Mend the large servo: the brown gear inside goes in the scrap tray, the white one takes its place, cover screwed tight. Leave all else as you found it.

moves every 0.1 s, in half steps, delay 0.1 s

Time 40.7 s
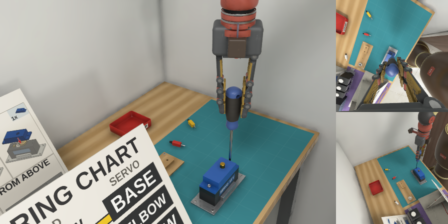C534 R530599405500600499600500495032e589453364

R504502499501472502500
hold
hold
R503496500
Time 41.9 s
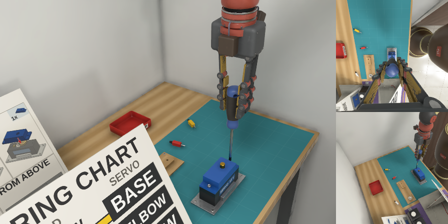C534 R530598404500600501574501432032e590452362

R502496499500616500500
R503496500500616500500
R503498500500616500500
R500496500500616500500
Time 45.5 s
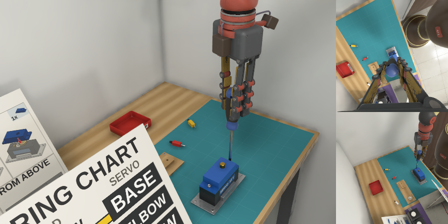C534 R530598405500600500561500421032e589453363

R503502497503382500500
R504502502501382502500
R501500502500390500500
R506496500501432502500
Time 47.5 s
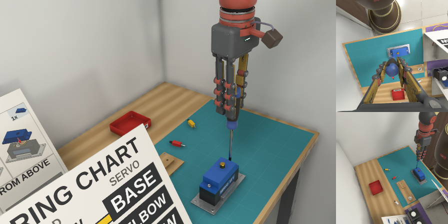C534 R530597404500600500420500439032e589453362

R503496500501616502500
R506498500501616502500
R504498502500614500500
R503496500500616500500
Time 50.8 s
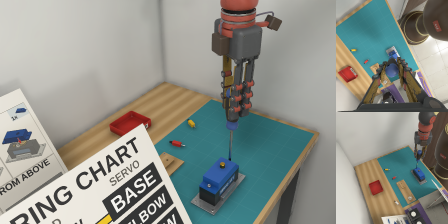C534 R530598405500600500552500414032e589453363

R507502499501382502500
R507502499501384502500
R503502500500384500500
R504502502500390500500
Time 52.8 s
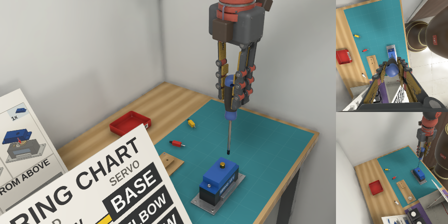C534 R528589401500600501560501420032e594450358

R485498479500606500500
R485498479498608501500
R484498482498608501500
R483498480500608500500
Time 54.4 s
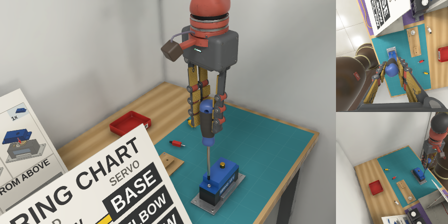C534 R515595387500600500443500582032e585453356

R508508501501552502500
R504502502500528500500
hold
hold
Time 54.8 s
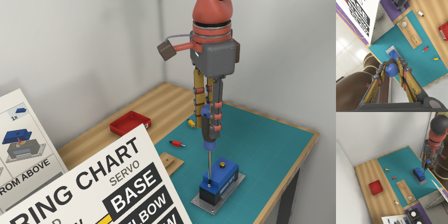C534 R516597387500600500472500596032e584454356

hold
hold
hold
hold
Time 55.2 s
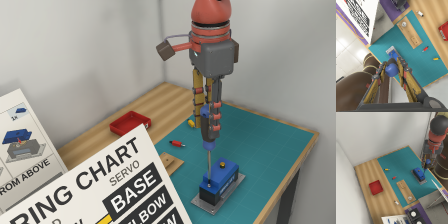C534 R516597387500600500472500596032e584454356

hold
R503498500
R502500499
R502502499
R503504500
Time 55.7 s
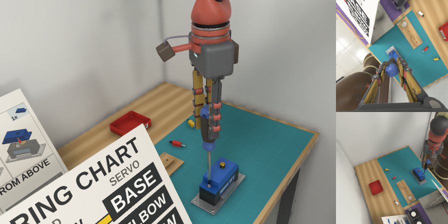C534 R516598387500600500472500596032e583454357

R504506502
R504504502
R503502500
R503500500
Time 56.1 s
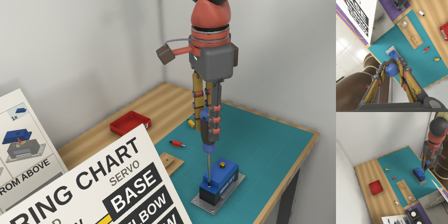C534 R516599387500600500472500596032e582454357

Re485492505
hold
hold
R501500502500452500500
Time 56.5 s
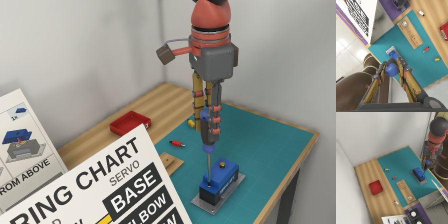C534 R516599387500600500472500596032e582454357

R503500497501402502500
R504502499500384503500
R503502500498382501500
R503502500498380501500
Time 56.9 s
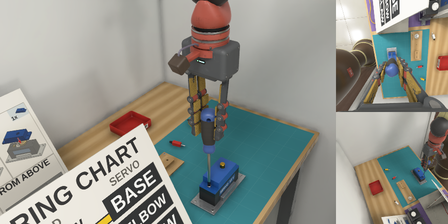C534 R516599387500600500418500557032e582454357

R500502497500380500500
R500502497500382500500
R503502500498382501500
R506502500497380503500
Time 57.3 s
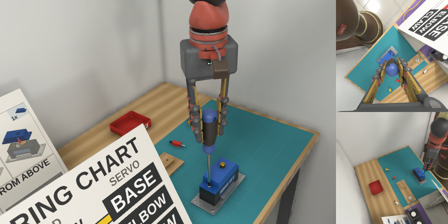C534 R515599386501600501404501472032e581454357

R504502499498380501500
R504502499498382501500
R504502499498382501500
R504502499498382501500
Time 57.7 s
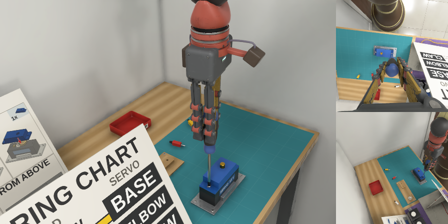C534 R516599386500600500461500408032e582454357

R504502499498382501500
R507500499498380501500
R507500499498380501500
R506502498500382500500
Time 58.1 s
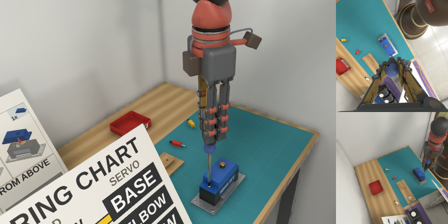C534 R516599386500600500547500412032e582454357

R506502498500382500500
R507502499500382500500
R504500502499380498500
R504502502499380498500
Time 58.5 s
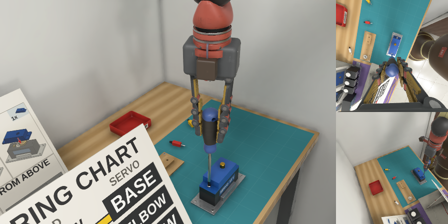C534 R516599386499600501598501481032e583454356

R506502500500390500500
R507502502498432501500
R506502500500474500500
hold
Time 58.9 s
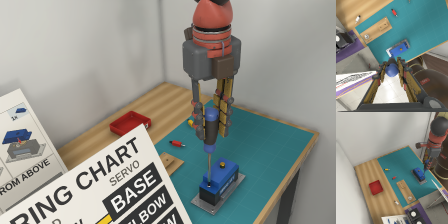C534 R516599386500600500590500543032e583454357

hold
R503496500
R504490499500508500500
R504490499500550500500
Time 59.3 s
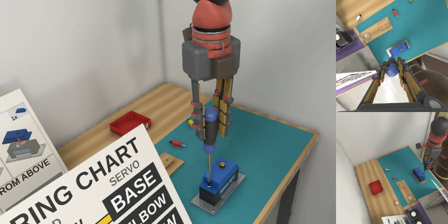C534 R516599386500600500590500543032e582454357

R503492500500592500500
R503496500500612500500
R501496502500616500500
R503496500500616500500
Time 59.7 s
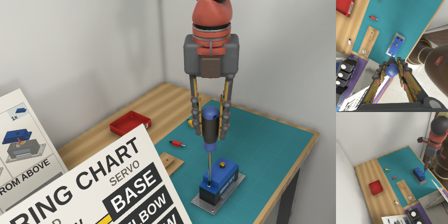C534 R516598386500600500597500477032e583453356

R500496500502614499500
R500498500502614499500
R501498502500616500500
R502496499501616502500
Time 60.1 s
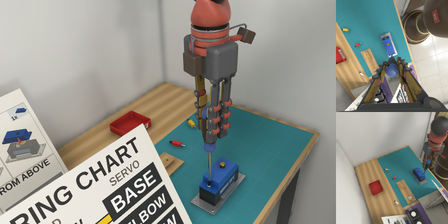C534 R516598386500600500546500411032e583454356

R501494502500616500500
R503496503500616500500
R503498503500616500500
R503496503500616500500
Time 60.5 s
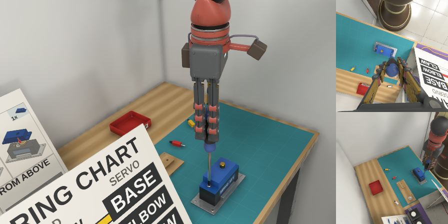C534 R516598386500600500461500408032e583454357

R503496503500616500500
R503496503500616500500
R500496500502616499500
R503496500502616499500
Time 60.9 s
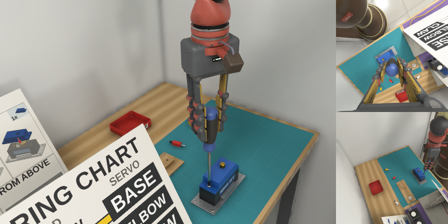C534 R516598387500600500404500471032e583454357

R506496500501616502500
R506496500501616502500
R504496502500616500500
R506498500500616500500
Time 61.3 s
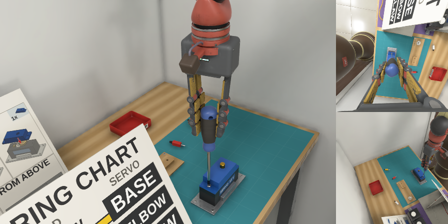C534 R516598387500600500416500554032e583454357

R504498502500608500500
R504502502500566500500
R503506500500516500500
R500504500500456500500
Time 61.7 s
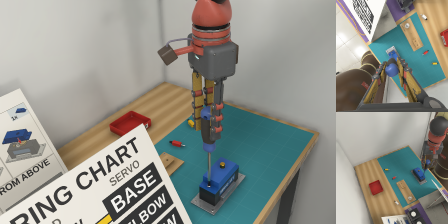C534 R516599387500600500463500593032e583454357

R502502499501408502500
R503502497501386502500
R501502502498382501500
R501502502498382501500
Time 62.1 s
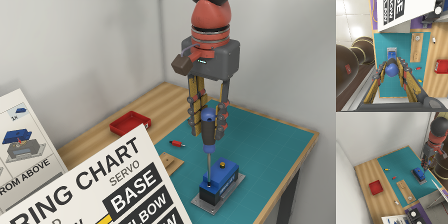C534 R516599387500600501414500550032e582454357

R503502500498382501500
R502502496501382502500
R500502497500382500500
R503502500498382501500
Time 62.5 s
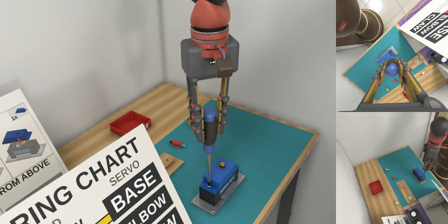C534 R515599386500600501406501466032e582454357

R504502499498382501500
R504502499498382501500
R504502499498382501500
R506502500498382501500
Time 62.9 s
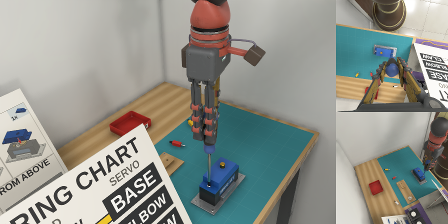C534 R515599386500600500465500406032e582454357

R506502498500382500500
R504502499500382500500
R504502499500382500500
R507502502498382501500
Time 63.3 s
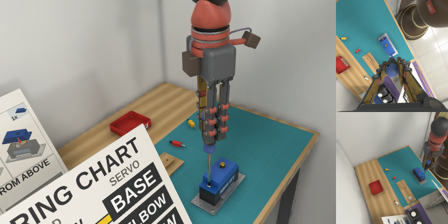C534 R516599386500600500550500413032e582454357

R507502502498382501500
R506502500500382500500
R506502500501382502500
R506502500501382502500
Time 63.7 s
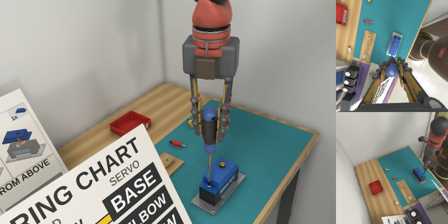C534 R516599386500600500598500482032e583454357

R504500502500390500500
R503496503500430500500
R503490503500482500500
R504490499501544502500
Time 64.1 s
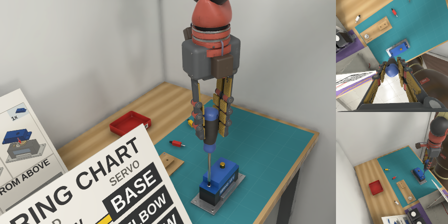C534 R516599386500600500590500543032e583454357

R503492497503590500500
R503496497502610499500
R502496499500616500500
R500498500500616500500
